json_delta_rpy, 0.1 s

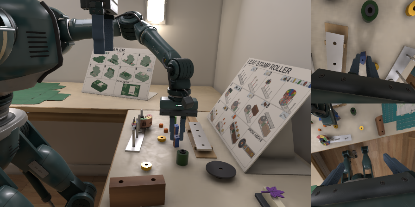R 317 -153 305, 0 0 -100, 0 -100 0, 110. L 512 -34 36, 1 -1 -100, -100 9 -1, 17. Base. Camera 410 -676 328, 5 96 -28, 100 -4 3

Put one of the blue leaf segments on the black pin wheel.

{"left": {"position": {"x": 0.0, "y": 0.0, "z": 3.0}, "grip": 0.13}}
